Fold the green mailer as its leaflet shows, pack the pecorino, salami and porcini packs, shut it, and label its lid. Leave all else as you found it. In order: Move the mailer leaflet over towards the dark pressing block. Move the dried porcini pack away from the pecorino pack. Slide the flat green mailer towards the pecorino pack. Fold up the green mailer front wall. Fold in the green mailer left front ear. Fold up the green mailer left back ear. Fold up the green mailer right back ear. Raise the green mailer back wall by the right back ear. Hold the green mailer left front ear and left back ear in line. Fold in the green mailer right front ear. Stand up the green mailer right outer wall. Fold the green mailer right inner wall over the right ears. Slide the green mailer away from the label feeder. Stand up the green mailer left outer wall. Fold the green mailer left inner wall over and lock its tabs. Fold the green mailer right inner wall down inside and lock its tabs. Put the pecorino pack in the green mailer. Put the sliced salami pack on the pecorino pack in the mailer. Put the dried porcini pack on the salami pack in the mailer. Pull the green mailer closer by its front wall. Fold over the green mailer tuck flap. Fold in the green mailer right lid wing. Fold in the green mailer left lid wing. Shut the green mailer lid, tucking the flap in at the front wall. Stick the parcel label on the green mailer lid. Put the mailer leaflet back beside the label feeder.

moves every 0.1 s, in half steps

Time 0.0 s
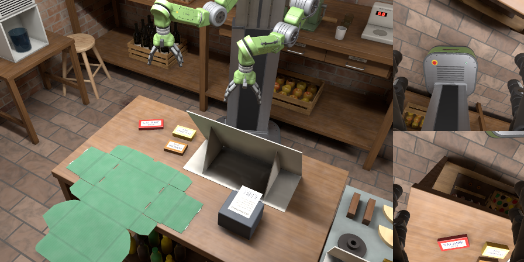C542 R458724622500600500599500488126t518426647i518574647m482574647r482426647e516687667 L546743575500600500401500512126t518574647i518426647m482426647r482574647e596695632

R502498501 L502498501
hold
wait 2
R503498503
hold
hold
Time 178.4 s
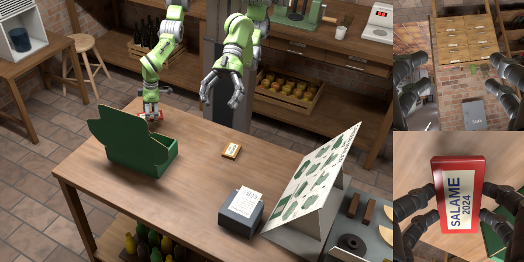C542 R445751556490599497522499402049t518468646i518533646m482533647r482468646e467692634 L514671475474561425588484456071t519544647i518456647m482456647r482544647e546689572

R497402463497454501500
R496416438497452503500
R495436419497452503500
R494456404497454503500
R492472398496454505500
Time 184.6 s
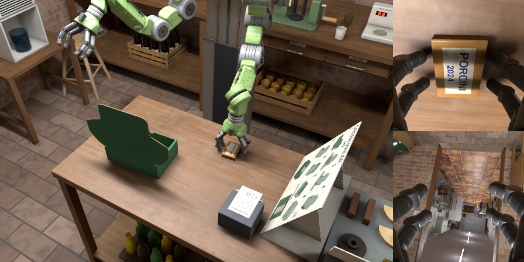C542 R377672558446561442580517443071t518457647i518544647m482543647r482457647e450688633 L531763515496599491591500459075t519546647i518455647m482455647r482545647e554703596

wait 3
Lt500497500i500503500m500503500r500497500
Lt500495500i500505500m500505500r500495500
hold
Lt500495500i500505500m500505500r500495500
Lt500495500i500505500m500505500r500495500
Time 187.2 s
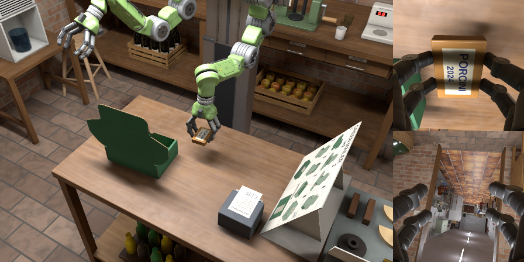C542 R377672558446561442580517442071t518457647i518544647m482543647r482457647e450688632 L499740514494599487591500457052t519534646i518466646m482466646r482534646e544695585

L389478498497502503500
L389480498497500503500
L387484497496500505500
L388488495
L387492497497502503500
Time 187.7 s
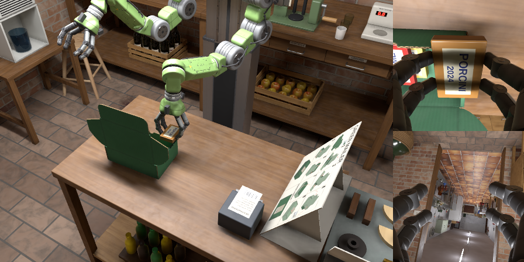C542 R377672558446561442580517442071t518457647i518544647m482543647r482457647e450688633 L471736513493599485590500457052t519534646i518466646m482466646r482534646e527689575

L387498497497502503500
L392510497494502504500
L403518497
L442512499
L481502499
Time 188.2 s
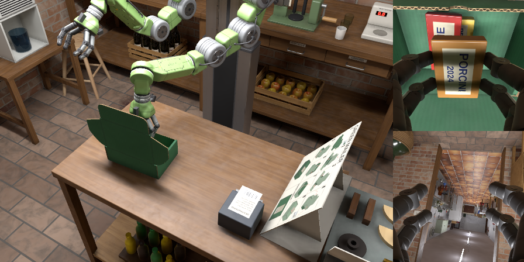C542 R376672558446561442580517442071t518457647i518544647m482543647r482457647e450688633 L442738511492598482590500456052t519534646i518466646m482466646r482534646e510681569

hold
hold
L506500500499500502500
hold
L501520496503500499500
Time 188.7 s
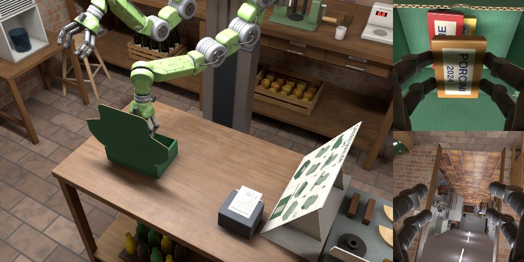C542 R377672558446561442580517443071t518457647i518544647m482543647r482457647e450688633 L442739511491598482590500456052t519534646i518466646m482466646r482534646e510682569

L498552489508500495500
L499568487513500494500
L501560492512500496500
L503540499507500498500
hold
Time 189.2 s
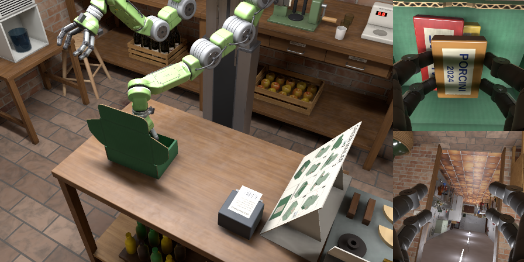C542 R377672557446561442580517442071t518457647i518544647m482543647r482457647e450688633 L441752509495599490590500456052t519534646i518466646m482466646r482534646e505680563

L503500503500500500500
hold
hold
L501498503
L497496503
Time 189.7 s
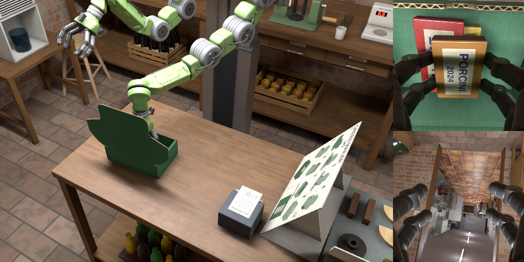C542 R377672558446561442580517442071t518457647i518544647m482543647r482457647e450688633 L441753509495599490590500456052t519534646i518466646m482466646r482534646e505679563

L491496507
L488496510
L491498507
L497502503
hold
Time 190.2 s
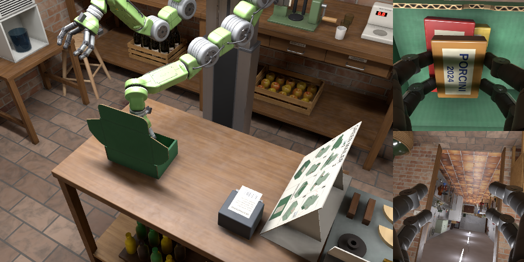C542 R377672558446561442580517442071t518457647i518544647m482543647r482457647e450688633 L439753511495599490590500456052t519534646i518466646m482466646r482534646e503678563

hold
Lt500492498i500511498m500511498r500489498
Lt500497500i500504500m500504500r500496500
Lt500501500i500499500m500499500r500501500
Lt500501500i500499500m500499500r500501500
Lt500502500i500498500m500498500r500502500
Lt500502500i500498500m500498500r500502500
Lt500506500i500494500m500494500r500505500
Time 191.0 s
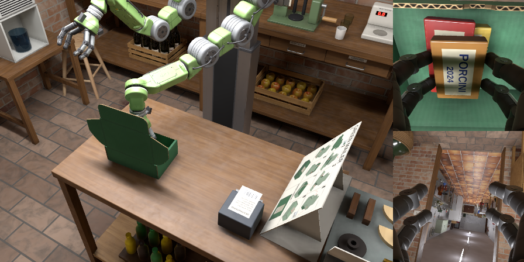C542 R377672558446561442580517442071t518457647i518544647m482543647r482457647e450688633 L439753511495599491590500456058t519537647i518463646m482463646r482537646e503678563

Lt500511500i500487500m500489500r500511500
Lt500515500i500482500m500485500r500515500
Lt500515500i500484500m500485500r500515500
Li500491500
hold
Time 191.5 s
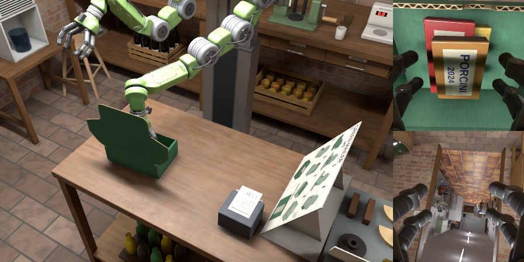C542 R377672558446561442580517442071t518457647i518544647m482543647r482457647e450688633 L439753511495599490590500456094t519555647i518445647m482446647r482554647e503678563

Lt500501500
Lr500501500
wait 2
L502500501
L504508501
L504516501
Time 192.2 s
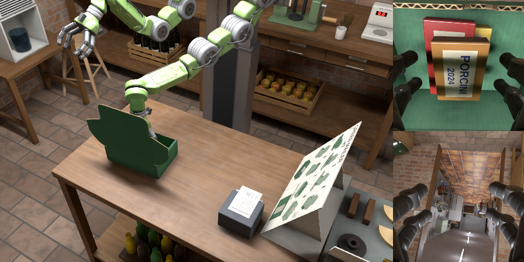C542 R377672558446561442580517442071t518457647i518544647m482543647r482457647e450688633 L439755511495599491590500456095t519556647i518444647m482444647r482555647e503678563

L506518500
L510514497
L517510496
L520502493
L520498493
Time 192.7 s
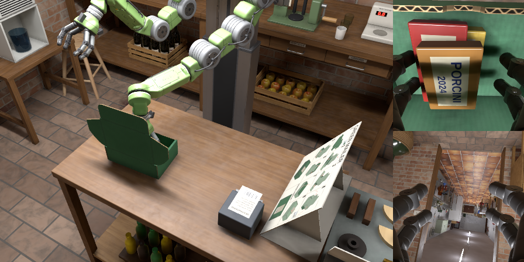C542 R377672558446561442580517443071t518457647i518544647m482543647r482457647e450688633 L441758509495599491590500456096t519556647i518444647m482444646r482555647e504680563

L521498495
L513498505
L504502519501500498500
L504508529511500494500
L512516535521500491500
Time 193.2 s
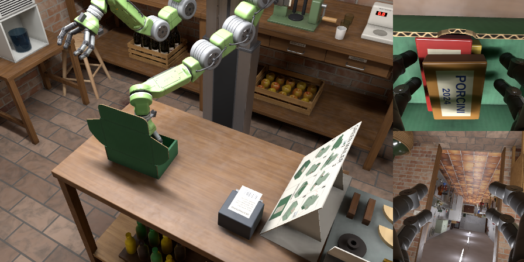C542 R377672558446561442580517442071t518457647i518544647m482543647r482457647e450688633 L444759513498600496590500456096t519556647i518444647m482444646r482555647e505681563

L518512537518500492500
L522508538513500494500
L527504542508502497500
L530500546503504499500e531534531
L533500547500506500500
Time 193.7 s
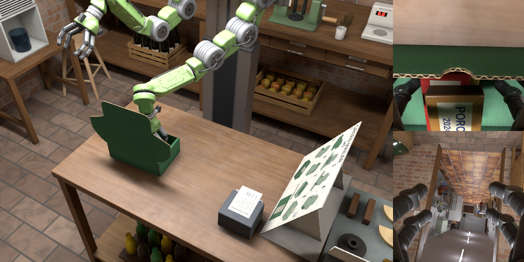C542 R377672558446561442580517443071t518457647i518544647m482543647r482457647e450688633 L449761524501600504589500455096t518556647i518444647m482444646r482555647e509684567

L533498547
L531498546500504500500
L530500544501506498500
L532500545501506498500
L532500545500506500500
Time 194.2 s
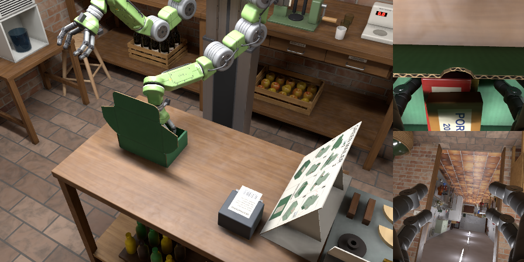C542 R377672558446561442580517443071t518457647i518544647m482543647r482457647e450688633 L457761536502600503587500450096t518556647i518444647m482444646r482555647e519691577

L530500544t500501500
L527500541503504499500
L518500526
L507498509500502500500
hold
